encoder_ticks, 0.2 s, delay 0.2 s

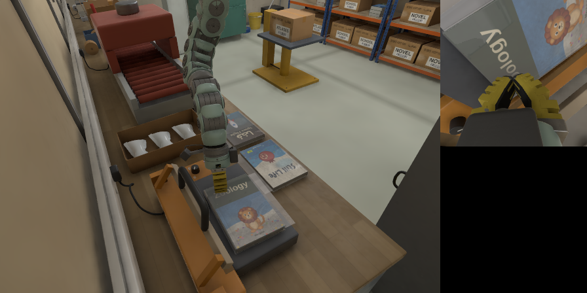R joints -28 -3 14 25 24 -22 -81, 545 82 90, 36 17 -92, 83 38 40, 0. Torso joints 869. Camera 983 256 630, -72 -27 -64, -30 95 -7
1729,2013,2209,2331,2326,1798,1123,0,869

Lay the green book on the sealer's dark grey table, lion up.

1756,2008,2224,2352,2347,1778,1120,0,869
